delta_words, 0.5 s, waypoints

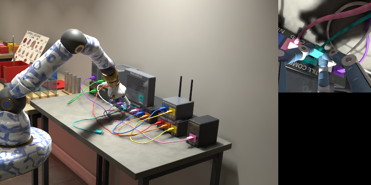R -42 608 1803, 32 88 35, -70 -3 71, 10, tips 0 -29 145, 1 2 145, -7 1 148. Base. Camera 653, 2 28 96, 100 -6 0

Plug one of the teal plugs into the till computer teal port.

R right 9 down 2 away 8 ccw 1 open 17t500523490i474484476m533484471 B500500500
